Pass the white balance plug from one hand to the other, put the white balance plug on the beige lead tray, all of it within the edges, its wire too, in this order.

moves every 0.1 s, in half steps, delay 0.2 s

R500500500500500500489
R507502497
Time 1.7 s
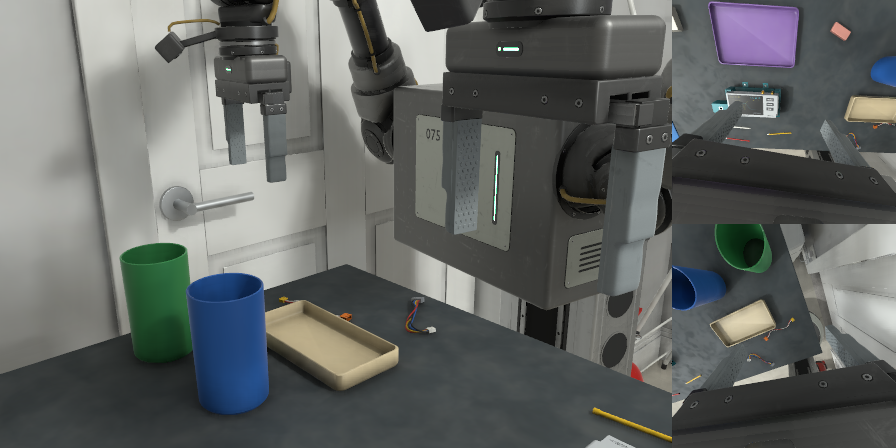C518 R476539428500600500452500588110e500461496 L528533335500600500452500588110e585468363

R519506494501502497472
R540514487501506493500
R561522480502510488475
R580532473502512484500
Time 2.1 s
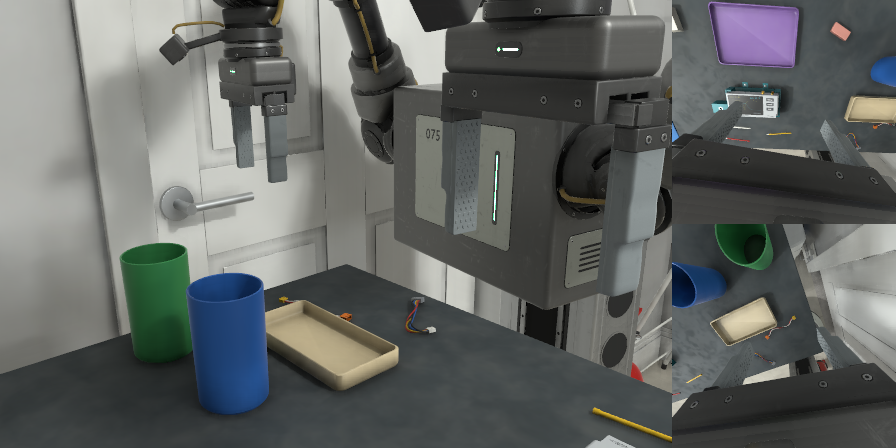C518 R479540427502600501453500588082e500461496 L528533335500600500452500588110e585469363

R590538470505514481480
R597542467506516478500
R597544467507518475488
R595548468507520475500
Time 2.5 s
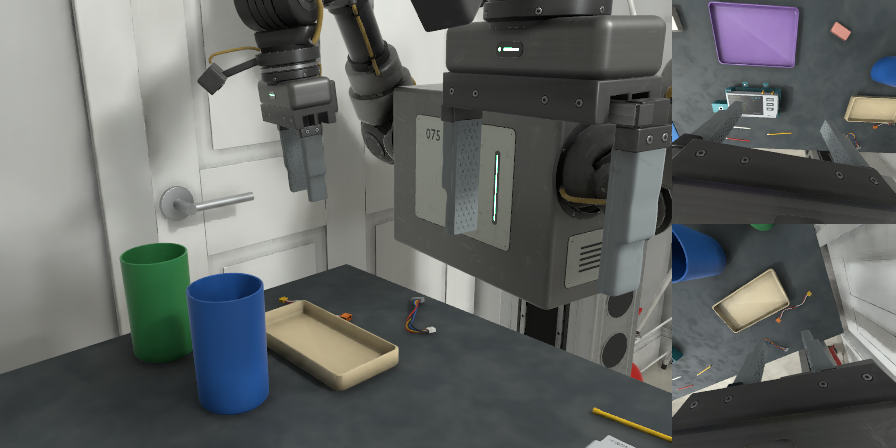C518 R494546422512599502460502592048e497464492 L528533335500600500452500587110e585469363

R591552470509520475500
R587558469509518476500
R583564471509516476500
R572568476508514479500
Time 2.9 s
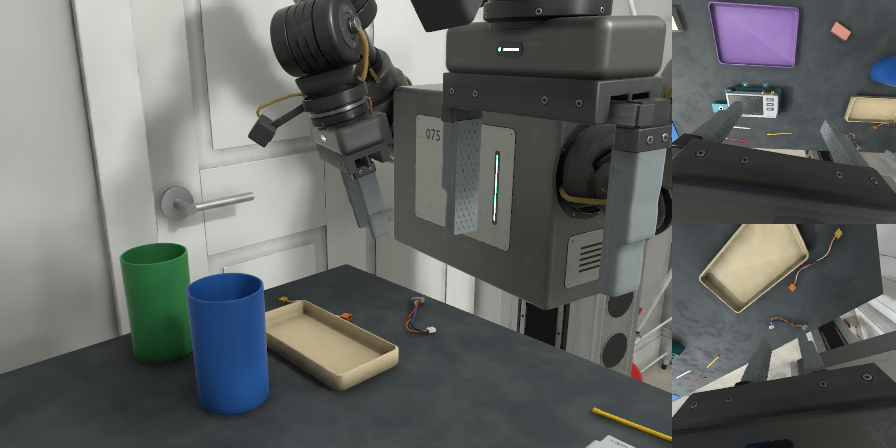C518 R514557415530595506474502597037e488475481 L528533335500600500452500587110e585469363

R558570482507512480500
R541566489503508486500
R524558494
R513546499499500498500
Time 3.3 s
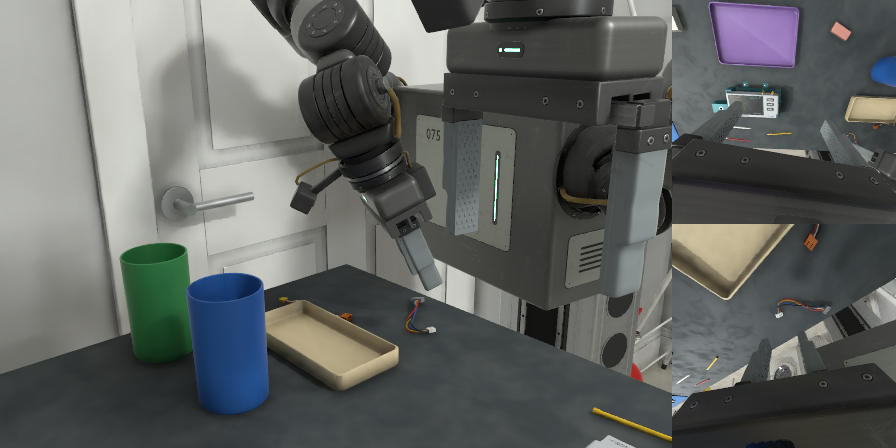C518 R526570411542590508482500598037e483487472 L528533335500600500452500587110e585469363

R504532500
R500518500500500500500
hold
hold
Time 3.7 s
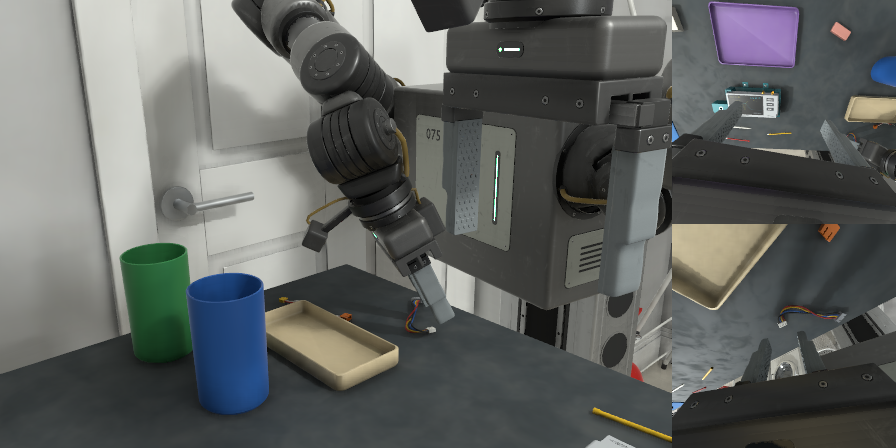C518 R528577410543590507483500598037e482491470 L528533335500600500452500588110e585469363

hold
R501500502500500500488
R503502501500498500500
R503506501500496500500
R503508501500494500500
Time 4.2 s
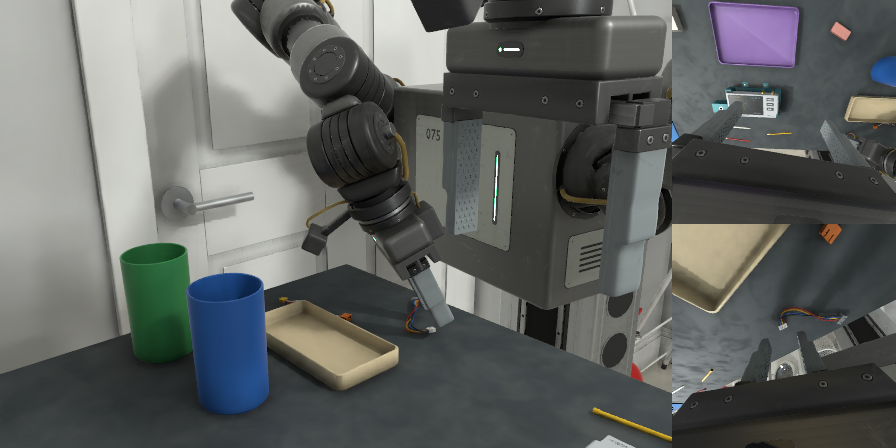C518 R528577411543590508483500598035e481492470 L528533335500600500452500587110e585469363

R503508501
R501508502
R499508503
R499508503
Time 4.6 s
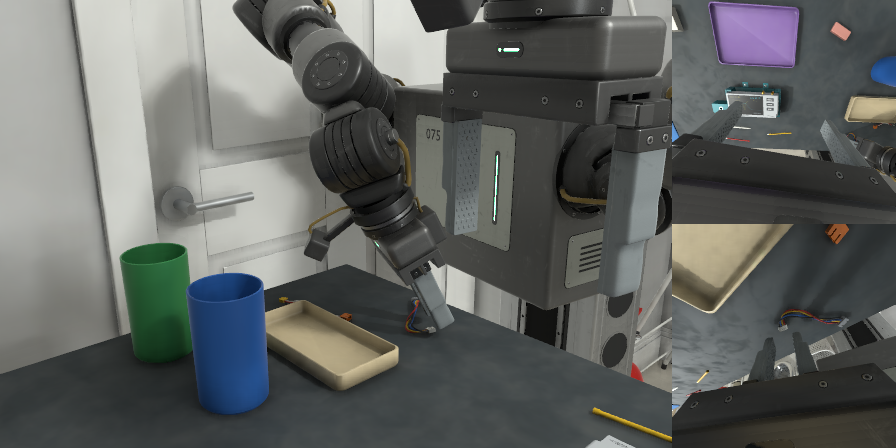C518 R528579411543590509480500598025e482492469 L528533335500600500452500587110e585469363

R498506501
R500506500
R500506500
R501506502
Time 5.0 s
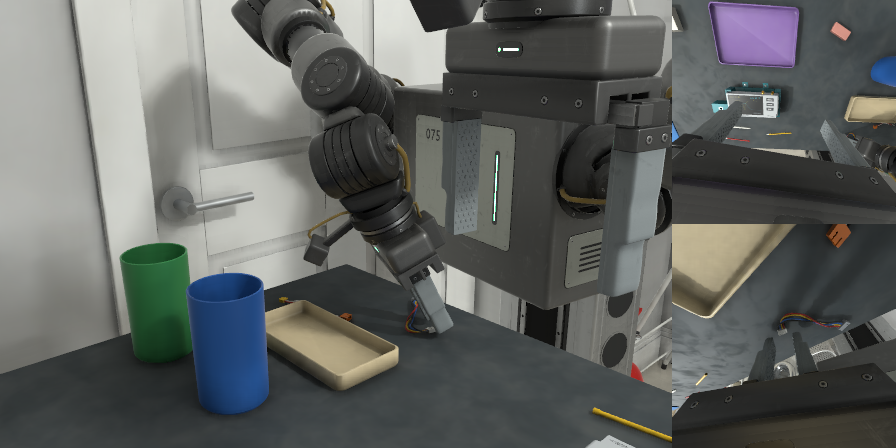C518 R528581411543590509480500598025e482493468 L528533335500600500452500588110e585469363

R498506501
R498506501
R498506501
R501506502
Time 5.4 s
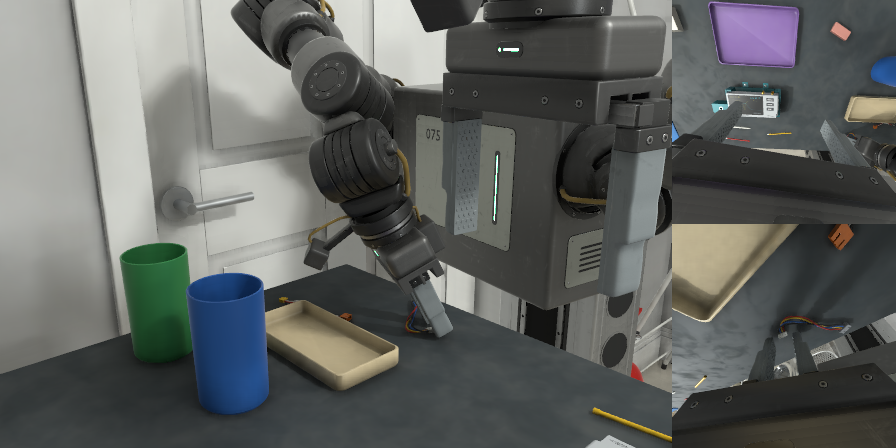C518 R528582411543590509480500598025e482494468 L528533335500600500452500587110e585469363

R501506502
R500506500
R500500500
hold
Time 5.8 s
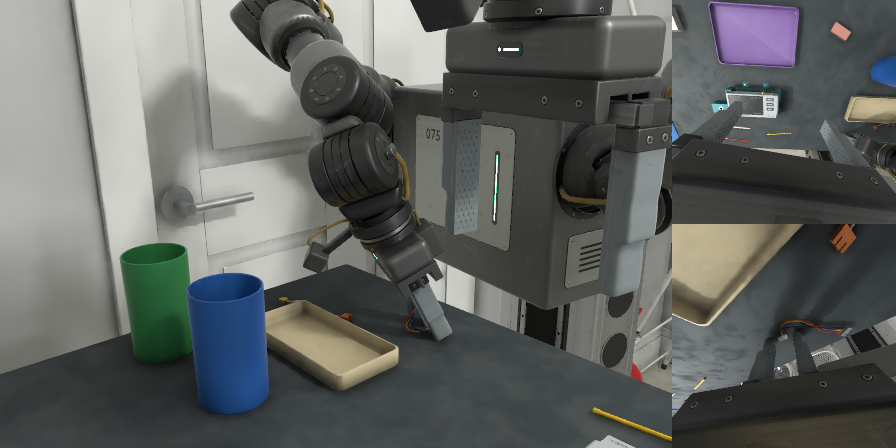C518 R528583411543590509480500598025e481494468 L528533335500600500452500587110e585468363

hold
hold
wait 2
R501500502
R501498502500500500484
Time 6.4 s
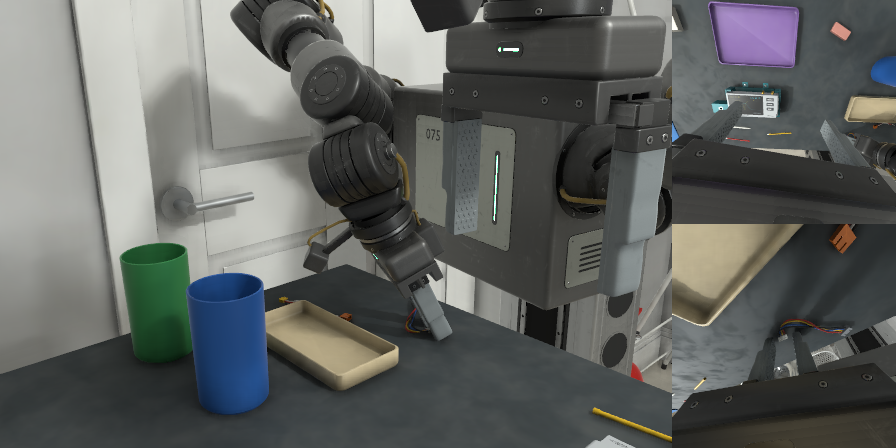C518 R528583411543590509480500598025e481494468 L528533335500600500452500587110e585469363

hold
hold
hold
hold
R500492500500500500497 L498498505501504502500
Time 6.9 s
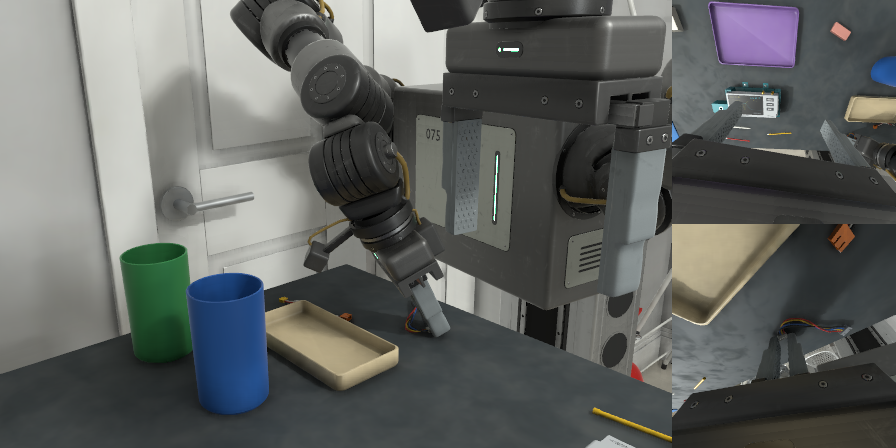C518 R528582411543590509480500598012e481494468 L528533335500600500452500587110e585469363

R500482500 L498496512503508501500
R500466500 L498492520505516502500
R498452501502502499500 L497490528506522504500
R494440501506516499500 L493486535508530508500
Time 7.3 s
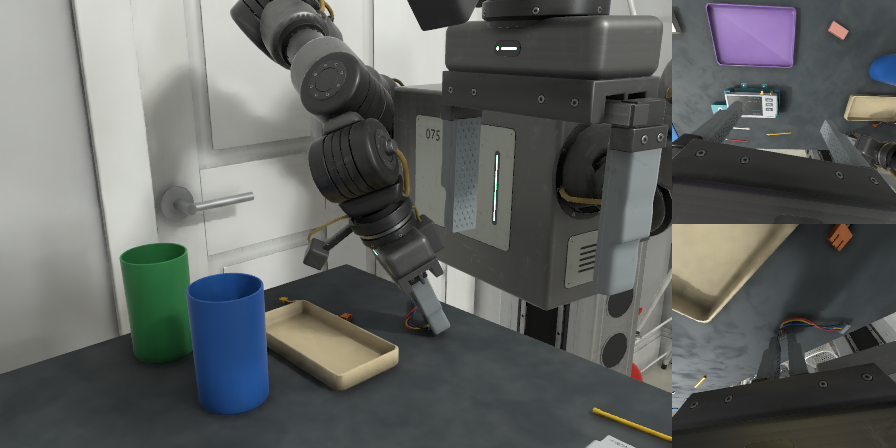C518 R528581411543590509480500598011e482493468 L527533336499600501454499589110e585468363

R493438499514532498500 L493486540511534511494e520492511
R490440498518544497500 L492486543512540512500e523488514
R488446497522548495500 L492486543512540512488e523490514
R486452497524550496500 L491486541510542513500e522494506
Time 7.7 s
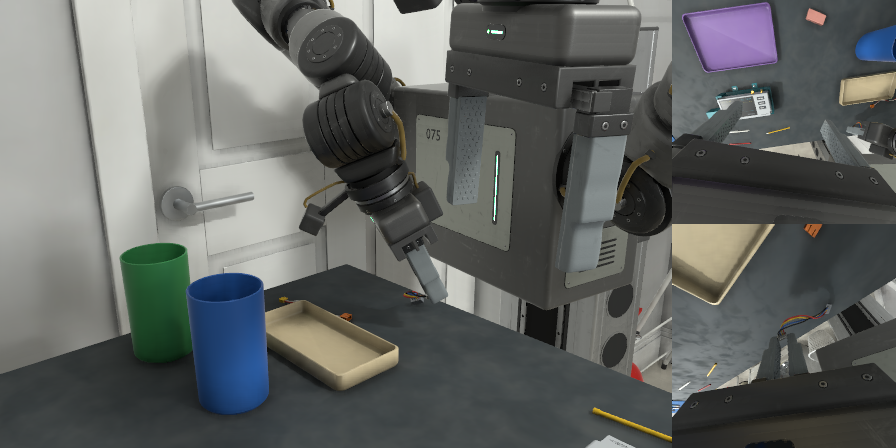C518 R527570411544589508490496599011e481489472 L526531342495600506471493595110e588467364

R486460497526550495500 L492488538510542513495
R488464497526548495500 L494488537511542515500
R487468495524548496500 L493488535511540515493
R486470497526548495500 L492488536510540518500
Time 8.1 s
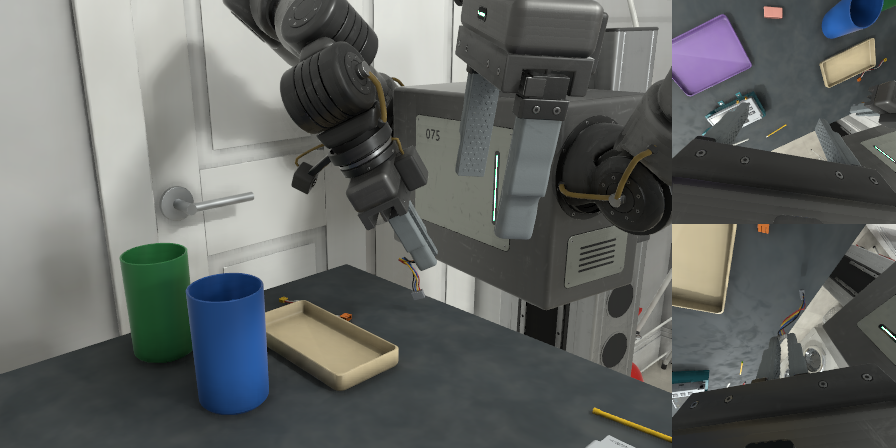C518 R524560410550587507526478594011e477489475 L525528351490598517503484599093e593466365

R486474497526548495500 L492490536508540518493
R484476498528548495500 L492490538509540520500
R485476496528548495500 L492490536507540521493
R485478496530546494500 L492492536507538521500
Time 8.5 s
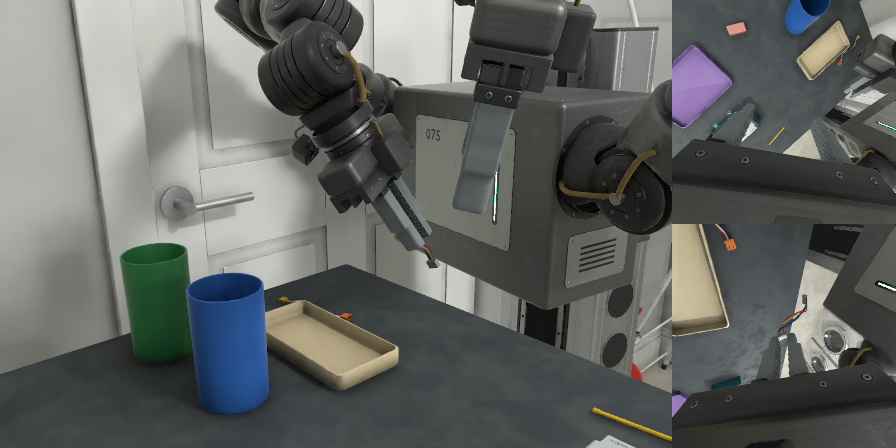C518 R521554410554584505553462575011e474491477 L523526358484595526532480593079e598469363

R485480496530546494500 L491492534507538521493
R486482497531544496500 L493492534506538524500
R486482497531546496500 L491492534506538524493
R485484496531544496500 L492492536504536524500
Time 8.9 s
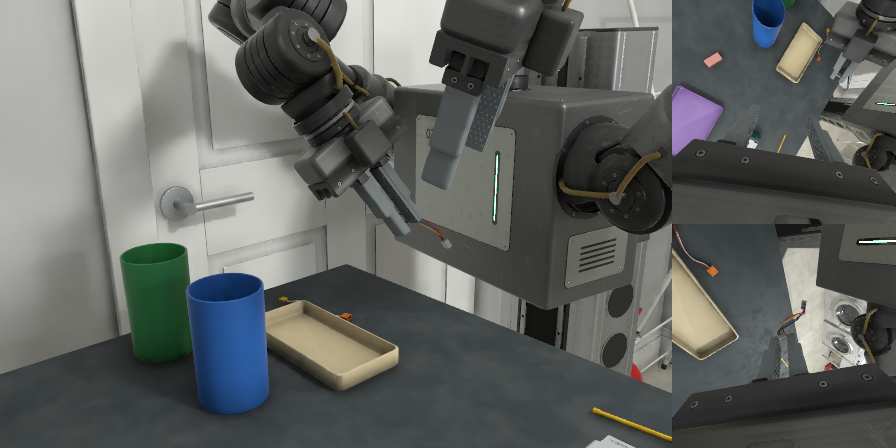C518 R518550409559581503571447546011e471493477 L522524365479591535558482580065e602472359

R483484496532546493500 L492494536505536526493
R483486496532544493500 L489494535505536526500
R483486496532544493500 L491494534503536527493
R483488496534542492500 L489496535504534529500
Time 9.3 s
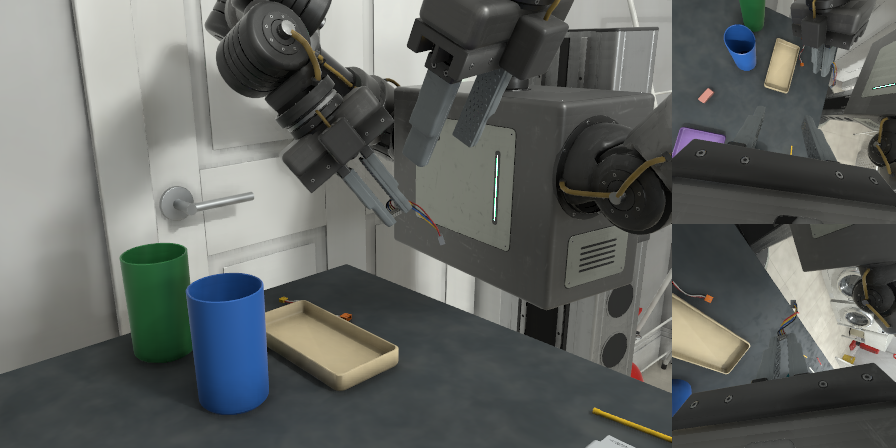C518 R515547408563578501577438510011e470495477 L520523372474586543578492562051e606478354

R483488496534542492500 L490496537503534532494
R483488496534542492500 L489496535502534530500
R483488496536542493500 L489496535502534530494
R481488497535542491500 L485498537503532532500
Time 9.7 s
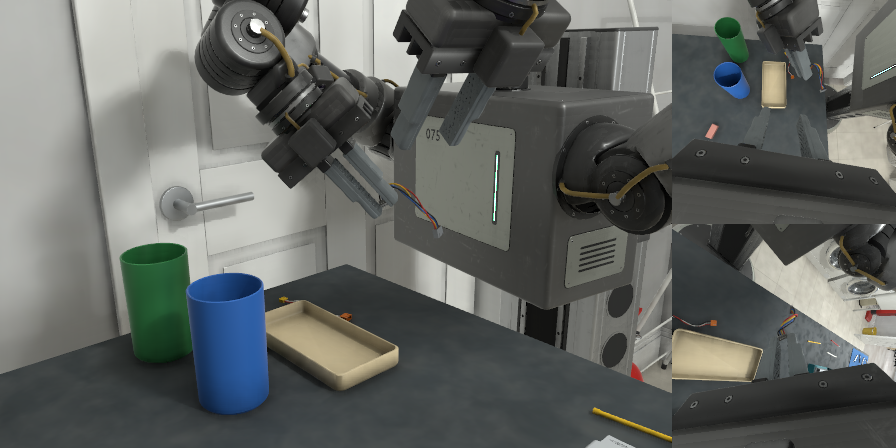C518 R512544407567575500572436474011e469497476 L518522379469580551590508542038e608484349

R483490496535540491500e499502498 L485500537502530534495
R483490496537540491500e496504502 L486502539502530534500
R482490494538540492500e497500503 L484504539502530534497
R481492495537540491500e498502501 L481506543502528534500
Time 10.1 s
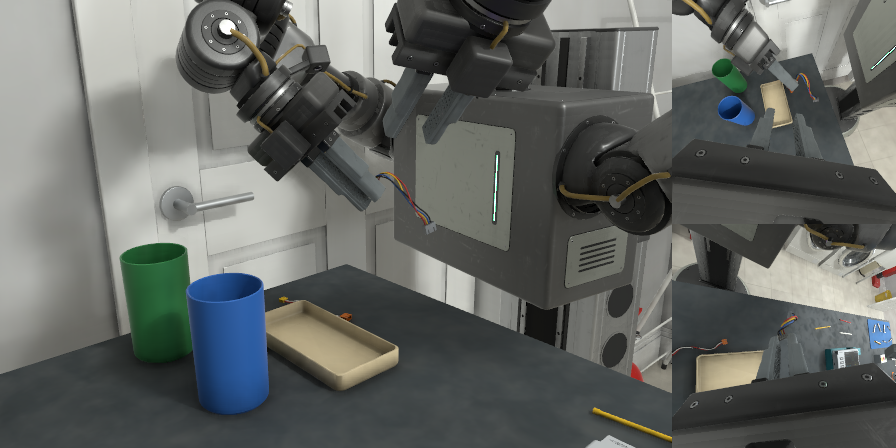C518 R509542406571571498556442441011e469498475 L515522386465572559593528522027e609490345

R479492496537538491500e498502501 L478510544502526536500
R479492496539538490500e499504498 L473516549505520533500
R481490495539538490500e499502498 L469522550507514525500
R481492495537536491500e502502495 L469526546504508516500
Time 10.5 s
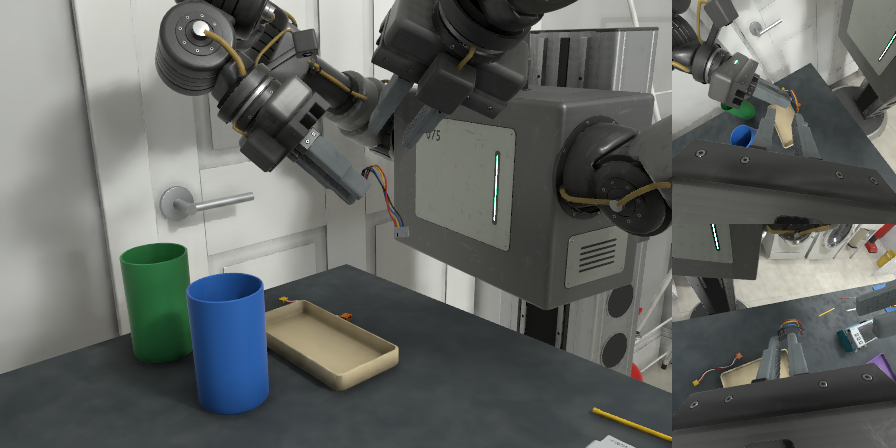C518 R505541405574567497534459415011e468498475 L511523394461563567587549505024e607495341

R479494496535532491500e504502494 L471528539
R481494497529526492500e503502497 L475526528
R485494496524522494500e503502497 L480524519
R490496496517516495500 L483520512
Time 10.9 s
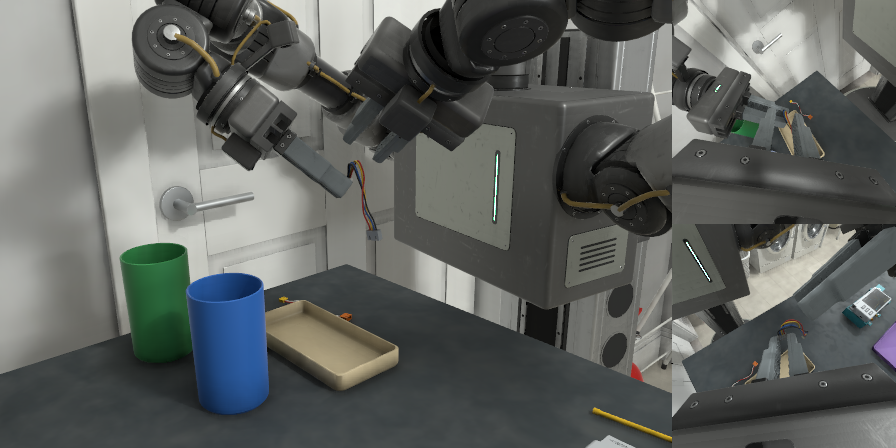C518 R501539404577564495512478403011e469499475 L506528402459558570582557502024e602496340

R492498497512510497500 L488516507
R496500500506504499500 L492512506
R498498501502502499500 L493508505
L495506504
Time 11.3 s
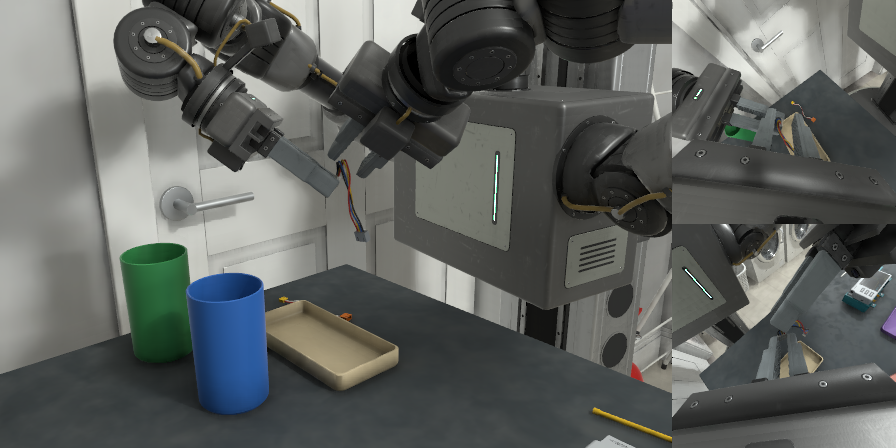C518 R499538404579562494500491400011e470499474 L502532405458558570582556502024e598495340

hold
hold
hold
L498504501502498499492
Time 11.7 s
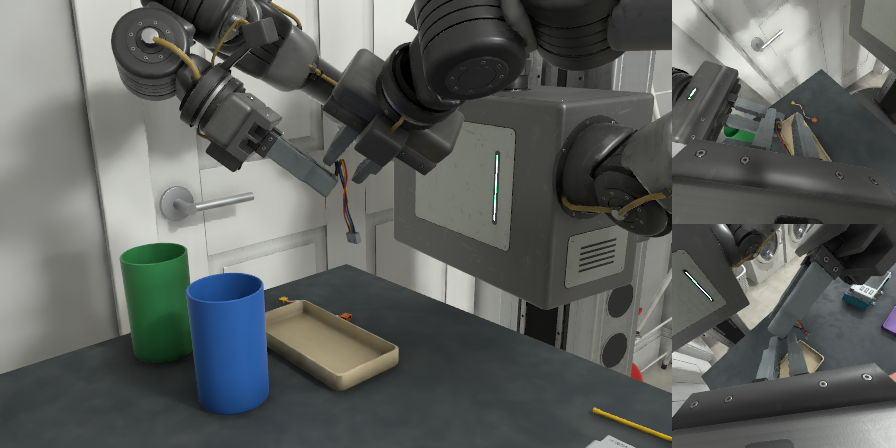C518 R498538404579561494499492400011e470499474 L501533406458558570582557502024e596495340

L494508502
L494510502
L495508504
L497504503
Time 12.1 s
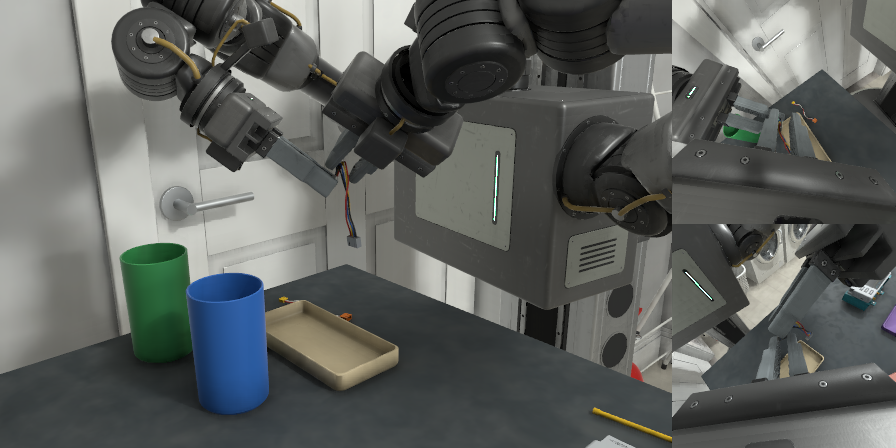C518 R499538404579561494499492400011e470499474 L501534406458557570583556504016e596495340

hold
hold
L500502500500500500484
hold
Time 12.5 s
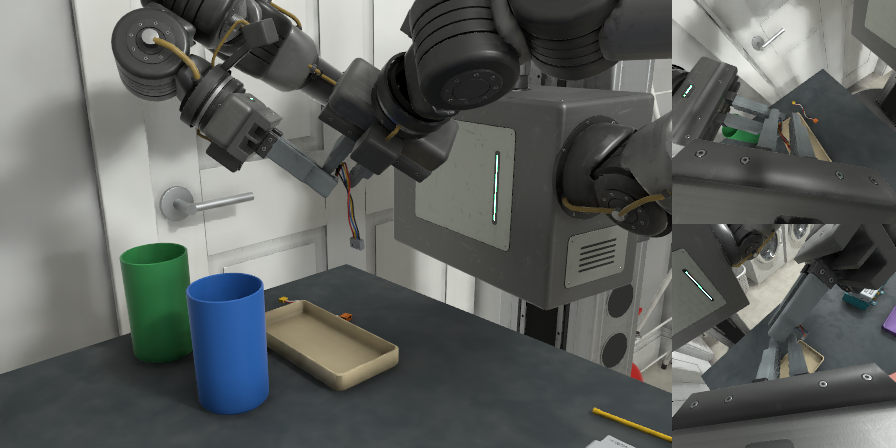C518 R499538404579561494499492400011e470499474 L500535406458557570583556504016e595495340

hold
hold
hold
hold
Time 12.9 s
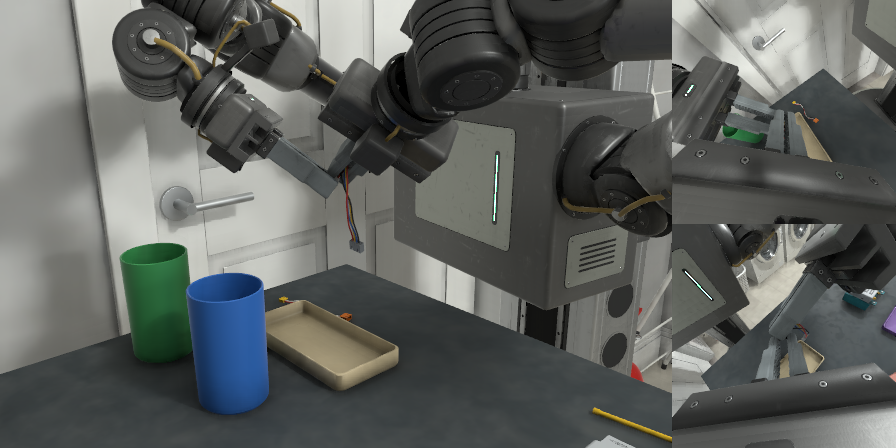C518 R499539404579562494499492400011e470499474 L500535406458557570582556504003e595495340

hold
hold
hold
hold
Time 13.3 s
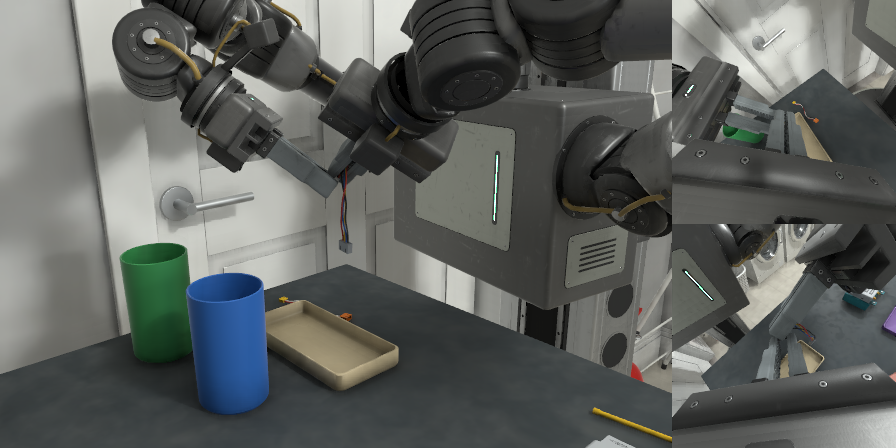C518 R499538404579562494499492400011e470499474 L500535406458557570582557504003e595495340

hold
hold
hold
R500500500
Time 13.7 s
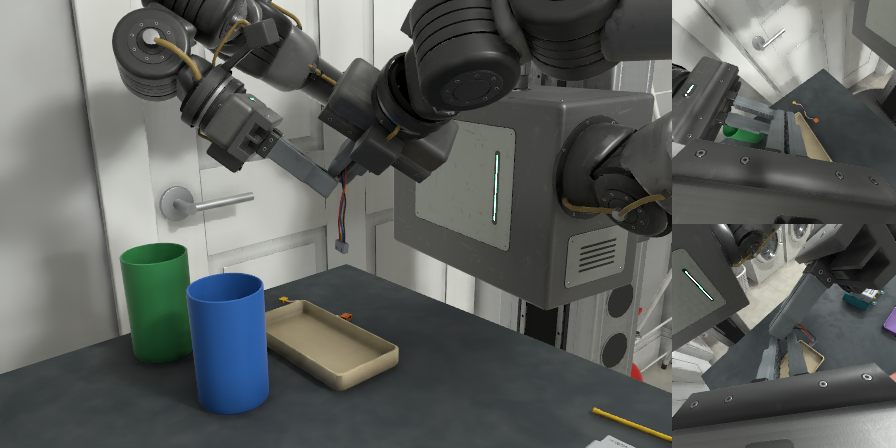C518 R499538404579562494499492400011e470499474 L500535406458557570582557504003e595495340

hold
hold
hold
R500498500500500500534 L501500502499500498507
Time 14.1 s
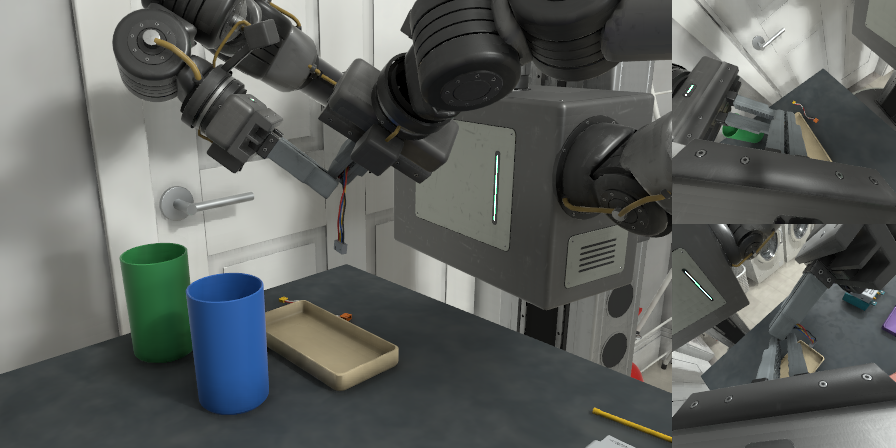C518 R499539404579562494499492400011e469499474 L500535406458557570582556504003e595495340

hold
hold
hold
hold
hold
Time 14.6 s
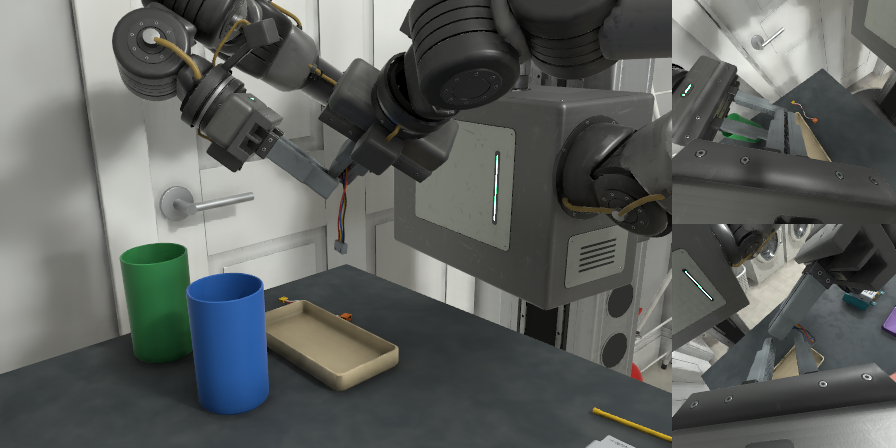C518 R499538404579562494499491400034e470499474 L500535406458558570583556504003e595495340

R498500501
R490496502
R479490502
R464476502 L502494499
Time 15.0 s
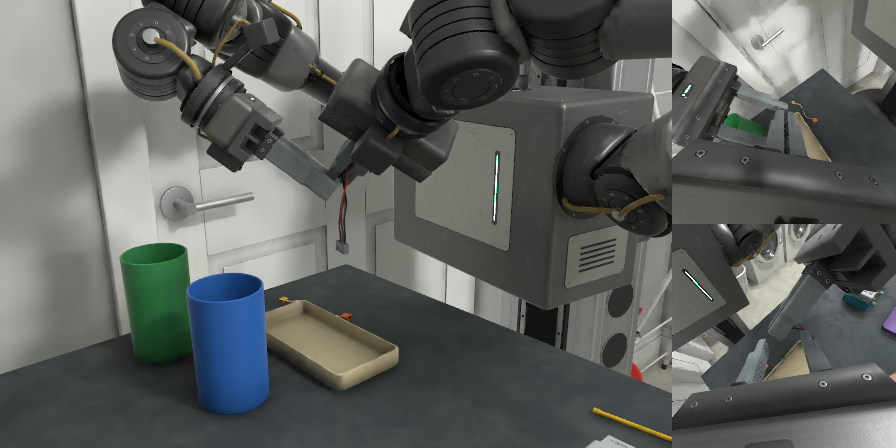C518 R498538404579561494499492400045e470499474 L500535406458558570583556504003e595495340

R451464501 L506490498499496498500
R442452503e507482506 L508488492497490493500
R443444505e499490509 L507494491493484488500
R449442507e495496509 L500506489489480485500
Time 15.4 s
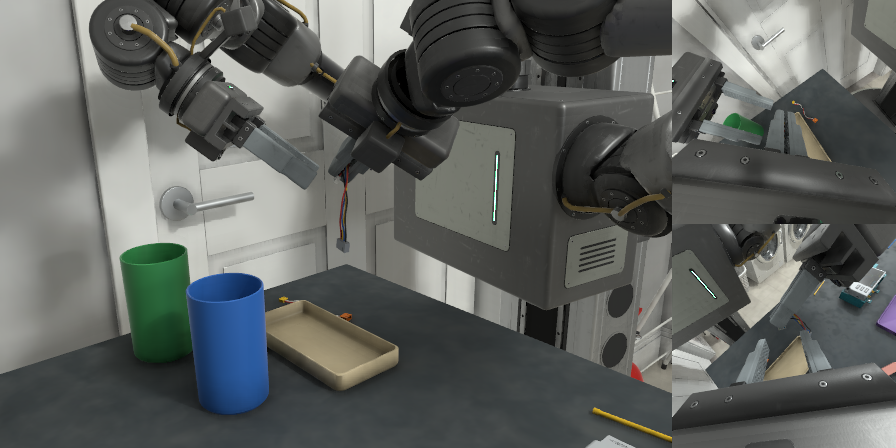C518 R491533404579562494499492400045e472495474 L501534405458558569583555505003e597494340

R454446504e496504502 L491522493488474481500
R464454502e495506498 L480546493486466478500
R472464501e496510495 L472568495483464477500
R481474502e498510494 L471582497486468482500
